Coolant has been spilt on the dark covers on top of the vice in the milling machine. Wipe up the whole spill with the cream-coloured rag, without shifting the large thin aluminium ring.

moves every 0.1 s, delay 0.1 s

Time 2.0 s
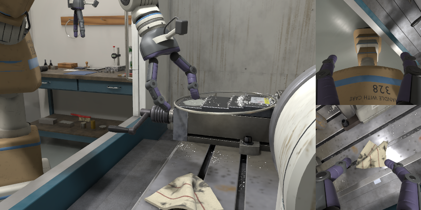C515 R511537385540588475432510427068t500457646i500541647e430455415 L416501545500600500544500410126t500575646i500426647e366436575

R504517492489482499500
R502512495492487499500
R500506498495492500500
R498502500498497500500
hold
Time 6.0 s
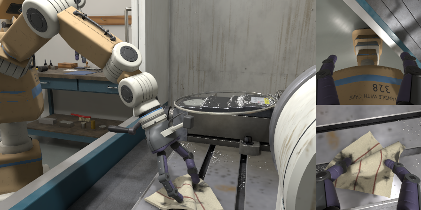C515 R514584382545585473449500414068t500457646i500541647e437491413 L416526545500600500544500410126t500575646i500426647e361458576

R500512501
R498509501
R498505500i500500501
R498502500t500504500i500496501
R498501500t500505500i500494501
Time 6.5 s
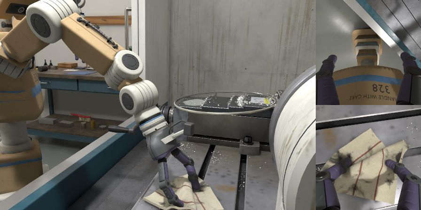C515 R514586382546584471449498414069t500457646i500542645e438493414 L416526545500600500544500410126t500575646i500426647e362458575

Rt500505500
R498500501t500505500
Rt500505500i500495501
R498499502t500505500i500495501
Rt500505500i500500501
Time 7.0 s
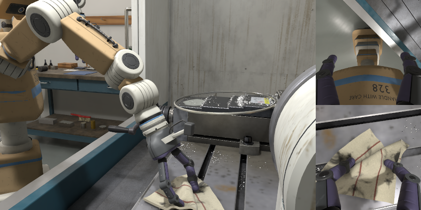C515 R514586382545584472449499414057t500466646i500539646e438493413 L416526545500600500544500410126t500575646i500426647e362458575

Rt500505500
Rt500505500
R498499501t500505500
Rt500505500
Rt500505500
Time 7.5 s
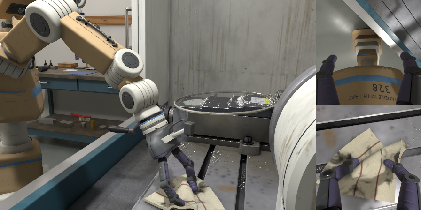C515 R514585382546585472449499414050t500473646i500540647e437493413 L416526545500600500544500410126t500575646i500426647e361458576

Rt500505500
Rt500505500
Rt500505500
Rt500505500
Rt500505500
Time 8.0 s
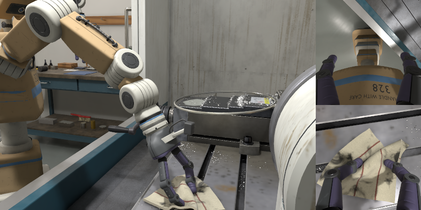C515 R514585382546585472449499414042t500482646i500540647e437493413 L416526545500600500544500410126t500575646i500426647e361458576

Rt500505500
Rt500505500
Rt500505500
Rt500505500
Rt500505500
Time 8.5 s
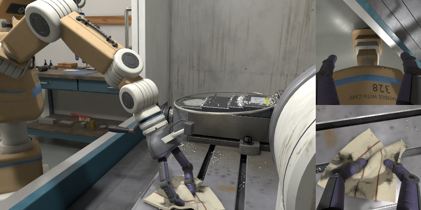C515 R514585382546585472449500414034t500489646i500540647e437493413 L416526545500600500544500410126t500575646i500426647e361458576

Rt500505500
Rt500505500
Rt500505500
Rt500505500
Rt500508496i500485498
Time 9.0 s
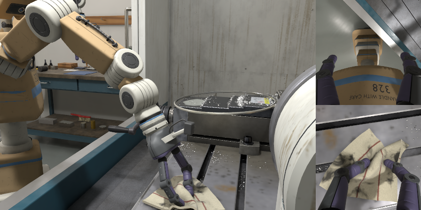C515 R514585382546585472449500414026t500497646i500540647e437493413 L416526545500600500544500410126t500575646i500426647e361458576

Rt500518489i500468492
R498499501t500525482i500455483
Rt500521486i500463485
hold
hold
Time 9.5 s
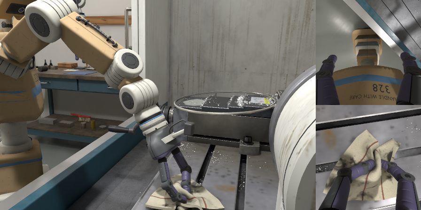C515 R514585382546585473449500414004t500506642i500526644e437493413 L416526545500600500544500410126t500575646i500426647e361458576

Ri500464485
hold
hold
R499488503i500464484
R499475505
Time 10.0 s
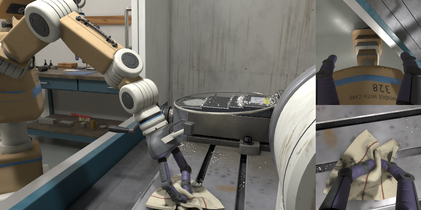C515 R514584383545585473449500414004t500505642i500526645e437492413 L416526545500600500544500410126t500575646i500426647e361458576

R500461508
R501451510
R501446512
R501446513
R502448516
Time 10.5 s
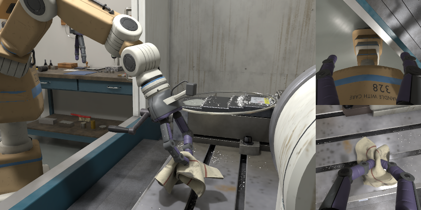C515 R516560388546585473449500414004t500505642i500526645e432478419 L416526545500600500544500410126t500575646i500426647e361458576

R504449520500499500500e495484513
R506452526500496499500e495490507
R506456531500493498500e495494503
R507462536499490497500e496496501
R508467540499488496500e498498500
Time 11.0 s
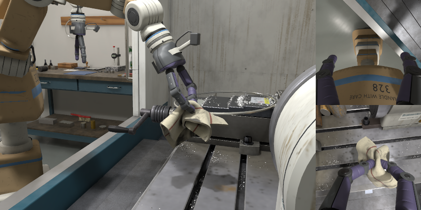C515 R520537402551583477457501410004t500505642i500526645e427471423 L416526545500600500544500410126t500575646i500426647e361458576

R509472544499487496500e501499502
R510477547499486496500e503499505
R511481549500485496500i500464484e505500506
R511484550500486496500e507501507
R510487549500487496500e510503508
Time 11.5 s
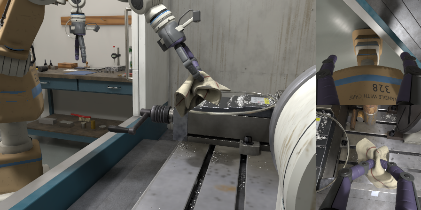C515 R526526427561579490481502402004t500505643i500525645e428470425 L416526545500600500544500410126t500575646i500426647e361458576

R511491550500487496500e511504510
R511495550500488496500e512504512
R511498552500487495500e515506512
R511502552500486495500e515508511
R510505549499487495500e515508512
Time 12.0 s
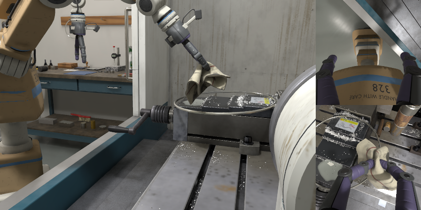C515 R534524454567574504504501400004t500505643i500525645e434472431 L416526545500600500544500410126t500575646i500426647e361458575

R510510549500489496500e519511515
R510514548500492497500e521513519
R508517540500494498500e519515517
R506517533500495499500e517515514
R504514523500496499500t500521485e512512511
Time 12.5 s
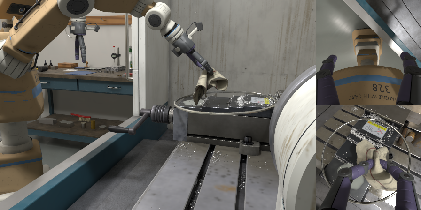C515 R539533477569571512518500402004t500505643i500525645e444478439 L416526545500600500544500410126t500575646i500426647e361458575

R502509515
R500504509
R498500503501499499500
R498498500
hold
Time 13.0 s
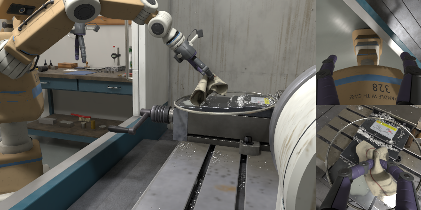C515 R540536481569571514520500402004t500505643i500525645e445480441 L416526545500600500544500410126t500575646i500426647e361458575

hold
R498498501
hold
hold
hold
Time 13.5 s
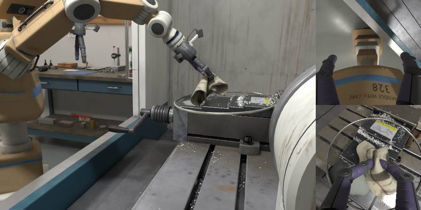C515 R541536481569571514520501402004t500505643i500525645e445480441 L416526545500600500544500410126t500575646i500426647e361458575

hold
hold
hold
R498499501
R495507503
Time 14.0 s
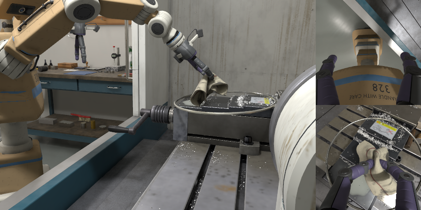C515 R541535481569570515520501402004t500505643i500525645e445480441 L416526545500600500544500410126t500575646i500426647e361458575

R490516506
R484525510
R479532514
R474534518
R471531519
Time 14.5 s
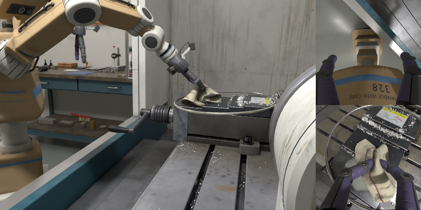C515 R532550487570570514520500402004t500505643i500525645e447483440 L416526545500600500544500410126t500575646i500426647e361458575

R474523517
R480517514
R493509517
R505504522
R514502526
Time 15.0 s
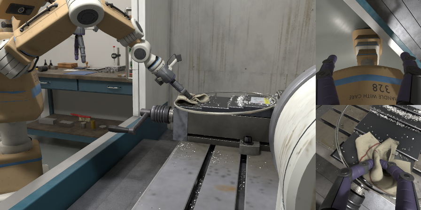C515 R526556496570570514520500402004t500505643i500525644e449483447 L415526545500600500544500410126t500575646i500426647e361458575

R518502524
R522502516
R523501505
R514501491
R502501478
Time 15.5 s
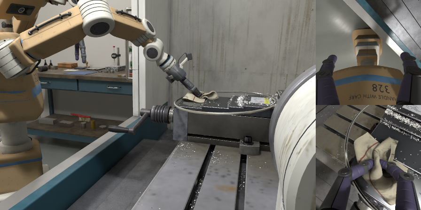C515 R536556503570570514520500402003t500505643i500525644e453489453 L416526545500600500544500410126t500575646i500426647e362458575

R493501471
R490501469
R490501469
R490501470
R488501472
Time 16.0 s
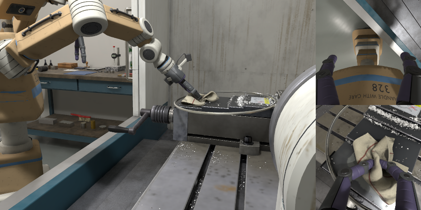C515 R532556488570570515520500402003t500505643i500525644e450489437 L416526545500600500544500410126t500575646i500426647e361458575

R486501474
R481501487
R478501504
R483501518
R493501526
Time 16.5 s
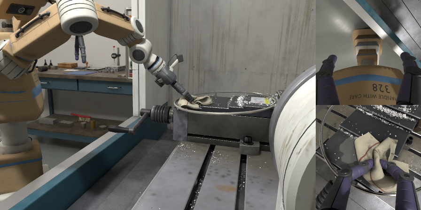C515 R524556485570570515520500402004t500505643i500525644e447488432 L416526545500600500544500410126t500575646i500426647e361458575

R501501529
R506501529500500501500
R510501527
R514501526
R518501522
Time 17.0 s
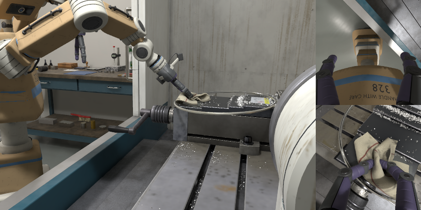C515 R528556499570570514519500402004t500505643i500525644e451486447 L416526545500600500544500410126t500575646i500426647e361458575

R521501517
R521501505
R517501492
R507501480
R497501473
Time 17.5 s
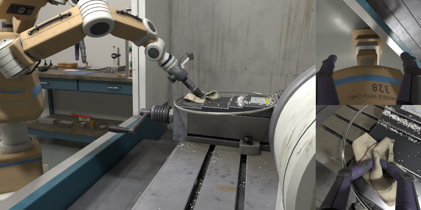C515 R537556500570570514520500402003t500505643i500525644e453489451 L416526545500600500544500410126t500575646i500426647e361458575

R492501470
R490501468
R490501469
R491501470
R492501475
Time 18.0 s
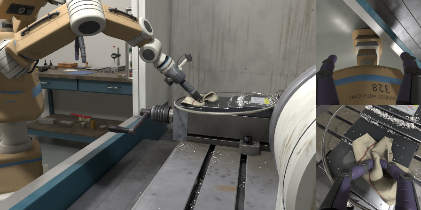C515 R532555485570570515520500402003t500505643i500525644e449489436 L416526545500600500544500410126t500575646i500426647e361458575

R494501480
R496501488
R498501494
hold
hold
